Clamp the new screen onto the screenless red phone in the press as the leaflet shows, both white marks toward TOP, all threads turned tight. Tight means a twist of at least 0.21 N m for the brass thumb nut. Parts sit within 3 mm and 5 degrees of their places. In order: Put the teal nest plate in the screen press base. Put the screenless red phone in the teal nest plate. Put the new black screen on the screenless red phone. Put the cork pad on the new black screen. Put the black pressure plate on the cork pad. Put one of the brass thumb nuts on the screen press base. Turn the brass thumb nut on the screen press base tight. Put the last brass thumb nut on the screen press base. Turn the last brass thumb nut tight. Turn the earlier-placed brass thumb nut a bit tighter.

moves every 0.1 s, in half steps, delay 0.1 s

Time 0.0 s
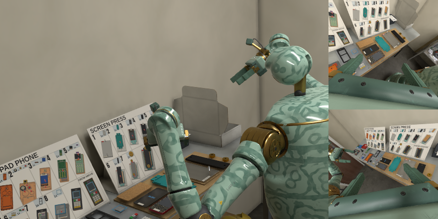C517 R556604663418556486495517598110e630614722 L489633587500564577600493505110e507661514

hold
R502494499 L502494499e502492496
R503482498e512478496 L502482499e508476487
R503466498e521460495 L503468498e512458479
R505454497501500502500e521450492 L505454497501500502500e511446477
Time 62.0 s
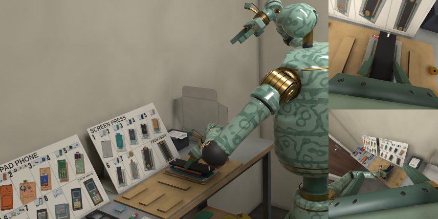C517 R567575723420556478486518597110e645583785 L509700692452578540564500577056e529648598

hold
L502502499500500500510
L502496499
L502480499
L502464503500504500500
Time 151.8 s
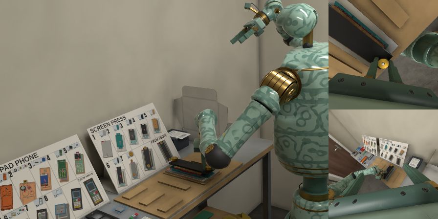C517 R567575723420556478486518597110e645583785 L528698676501600501598499483027e531653604

hold
hold
L500500500500510500500
L500500500500520500500
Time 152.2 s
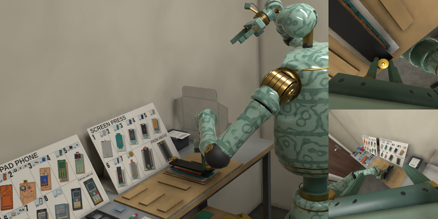C517 R567575723420556478486518597110e645583785 L528698676501600500599500488027e531653604

L500500500500516500500
L500500500500508500500
hold
hold
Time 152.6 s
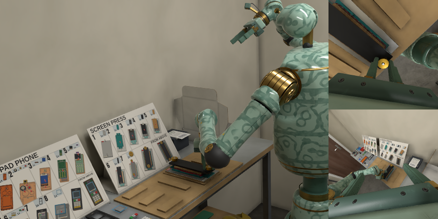C517 R567575723420556478486518597110e645583785 L528698676501600500598500480027e531653604

L500500500500502500515
hold
hold
hold
L502498499500480500500e504504500
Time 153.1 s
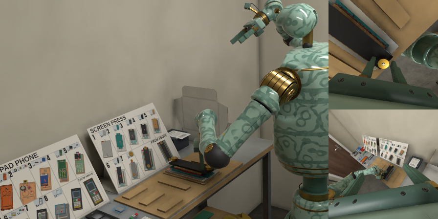C517 R567575723420556478486518597110e645583785 L528699676501600500598499479042e531653604

L502498499500442500500
L500500500500416500500
L500500500500408500500
L500498500500406500500e498500501
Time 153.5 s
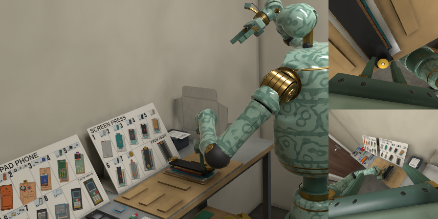C517 R567575723420556478486518597110e645583785 L528699676501600500599499516042e531653604

L500498500500408500500
L502500499499408498500
L500500500499406498500
L500500500500406500500e500498500
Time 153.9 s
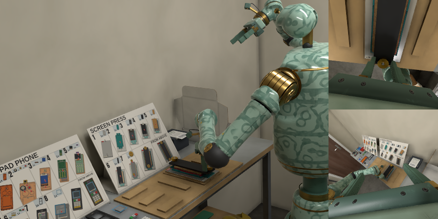C517 R567575723420556478486518597110e645583785 L528698676501600501564499576042e530652604

L502498499498408501500
L502498499499408498500
L500500500499408498500e499500498
L497488499500428500500
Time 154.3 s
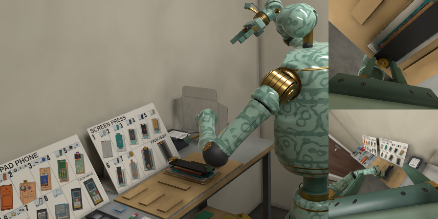C517 R567575723420556478486518597110e645583785 L528698676501600501499499600042e529651604

L498468501500464500500
L488458511500482500500
L471462526500478500500
L456474537499470498500
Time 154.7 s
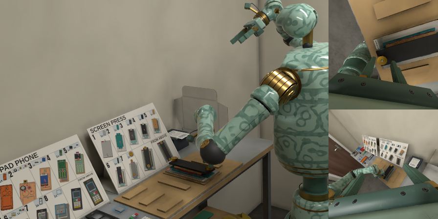C517 R567575723420556478486518597110e645583785 L527693677501600501463499593042e527648605

L448484542499466498500
L446488543500464500500e491494549
L446490543499462503500
L446492543499462503500
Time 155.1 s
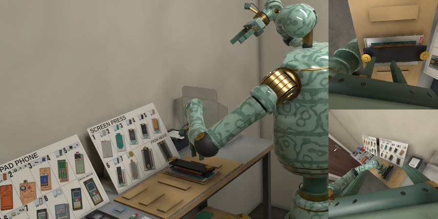C517 R567575723420556478486518597110e645583785 L516689686501600500441501581042e523645614

L446492543500462500500
L447490544500462500500
L447490544501462502500
L450492541501466502500
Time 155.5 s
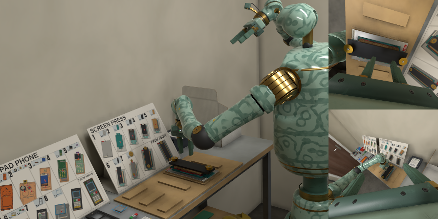C517 R567575723420556478486518597110e645583785 L504687695502600499420502560042e521642626

L455494535501470502500
L466502529501474502500
L474512522501482502500
L484514512501490502500
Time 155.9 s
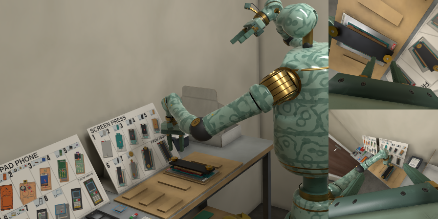C517 R567575723420556478486518597110e645583785 L494686703502600500408502540042e521639636

L493508504
hold
L502500499501500502500
hold
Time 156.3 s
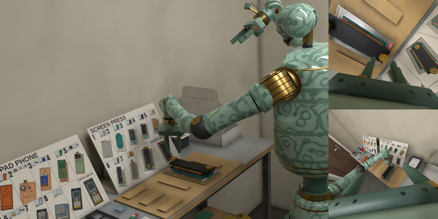C517 R567575723420556478486518597110e645583785 L492688705501600500407501536042e522638639

hold
L501518502
L500534504499502503500
L502538503
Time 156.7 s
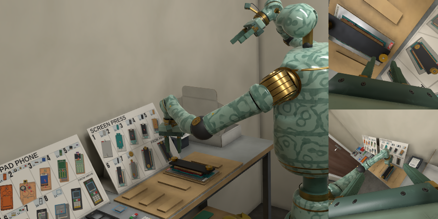C517 R567575723420556478486518597110e645583785 L492690705500600500406500535042e522639639

L500532500
L500524500
L502518499
L502510499
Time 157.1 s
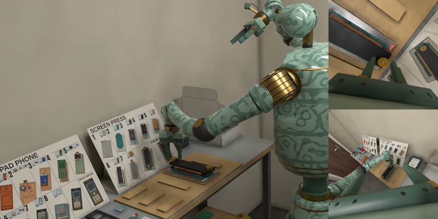C517 R567575723420556478486518597110e645583785 L492697705499600500407500536042e524641640

hold
hold
L500498500500506500478
L500498500500516500500
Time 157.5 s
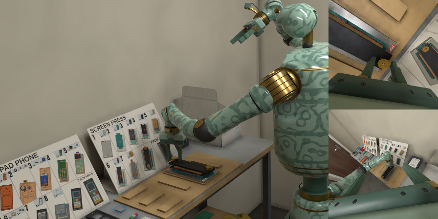C517 R567575723420556478486518597110e645583785 L492699705499600500407499536042e524642640

L502498499500536500500
L502498499500556500500
L502498499500566500500
L502498499500566500500
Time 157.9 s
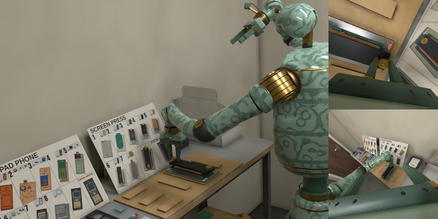C517 R567575723420556478486518597110e645583785 L492699705499600500419500559029e524642640

L502498499500558500500
L502498499500550500500
L502498499500546500500
L502498499500546500500
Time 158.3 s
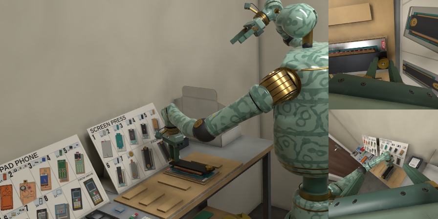C517 R567575723420556478486518597110e645583785 L492699705499600500453500588029e524642640

L502498499500546500500
L502498499500546500500
L502498499500546500500
L502498499500544500500
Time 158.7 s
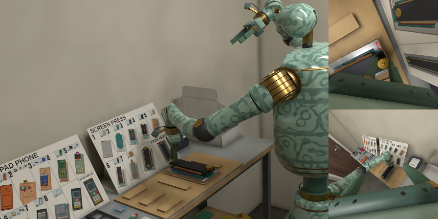C517 R567575723420556478486518597110e645583785 L492699705499600500486500599029e524641640

L502498499500534500500
L502498499500522500500
L500498500500516500500
L500498500500514500500
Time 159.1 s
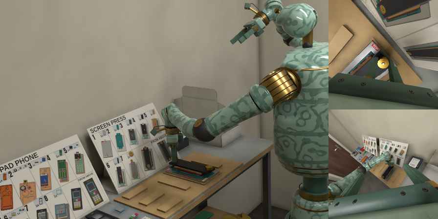C517 R567575723420556478486518597110e645583785 L492699705499600500511500599029e524641640

L500498500500514500500
L500498500500518500500
L502498499500528500490
L502498499500538500500
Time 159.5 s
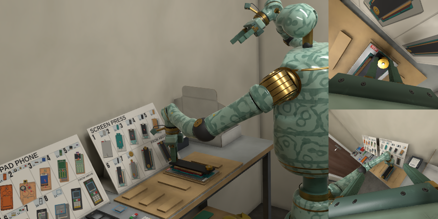C517 R567575723420556478486518597110e645583785 L492699705500600500523500597028e524641640

L502498499500544500500
L500498500500546500500
L500498500500534500500
L502498499500494500500
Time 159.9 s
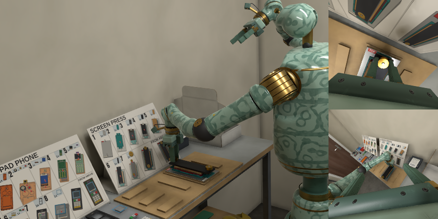C517 R567575723420556478486518597110e645583785 L492699705500600500552500586027e524641640

hold
hold
hold
hold
L500498500500510500500
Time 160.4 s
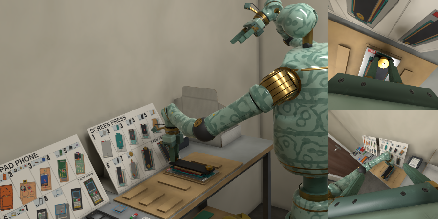C517 R567575723420556478486518597110e645583785 L492699705500600500550500586027e524641640

L500498500500520500500
L502498499500516500500
L502498499500508500500
hold
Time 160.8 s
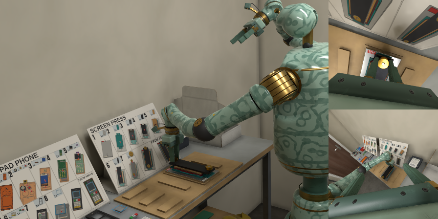C517 R567575723420556478486518597110e645583785 L492699705500600500557500582027e524641640

hold
hold
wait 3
L502498499500502500523
hold
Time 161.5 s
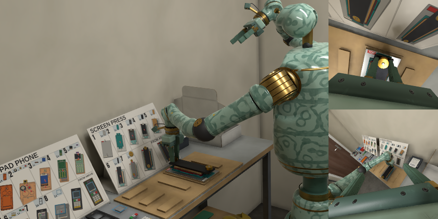C517 R567575723420556478486518597110e645583785 L492699705500600500558500582027e524641640

hold
hold
L499490498
L499472498
